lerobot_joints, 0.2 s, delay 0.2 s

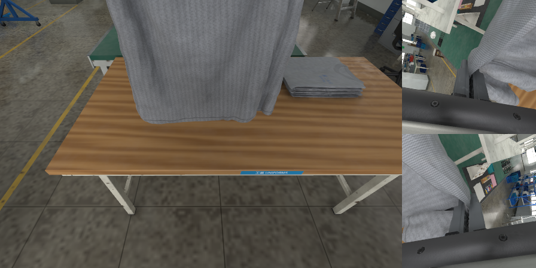R joints 147 35 -111 71 -74 56 -52, 585 -185 680, 88 25 -41, 45 -15 88, 3. L joints 136 37 -91 72 91 -66 -49, 583 194 680, 88 -23 -41, -45 -15 -88, 3. Torso joints 456. Base. Head 0 48. Camera 119 0 527, 67 0 -74, 0 -100 0
{"right_j1.pos": 147.1, "right_j2.pos": 34.5, "right_j3.pos": -110.8, "right_j4.pos": 70.5, "right_j5.pos": -73.9, "right_j6.pos": 56.2, "right_j7.pos": -51.6, "right_grip.pos": 3, "left_j1.pos": 136.0, "left_j2.pos": 37.4, "left_j3.pos": -90.9, "left_j4.pos": 71.5, "left_j5.pos": 90.9, "left_j6.pos": -65.8, "left_j7.pos": -49.2, "left_grip.pos": 2, "t1.pos": 456.2, "forward.pos": 0.0, "left.pos": 0.0, "turn_left.pos": 0.0, "pan.pos": 0.0, "tilt.pos": 48.0}

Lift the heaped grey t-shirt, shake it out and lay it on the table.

{"right_j1.pos": 147.1, "right_j2.pos": 34.5, "right_j3.pos": -110.8, "right_j4.pos": 70.5, "right_j5.pos": -73.9, "right_j6.pos": 56.2, "right_j7.pos": -51.6, "right_grip.pos": 2, "left_j1.pos": 136.1, "left_j2.pos": 37.4, "left_j3.pos": -90.9, "left_j4.pos": 71.6, "left_j5.pos": 90.9, "left_j6.pos": -65.8, "left_j7.pos": -49.2, "left_grip.pos": 0, "t1.pos": 456.2, "forward.pos": 0.2, "left.pos": 0.0, "turn_left.pos": 0.0, "pan.pos": 0.0, "tilt.pos": 48.0}
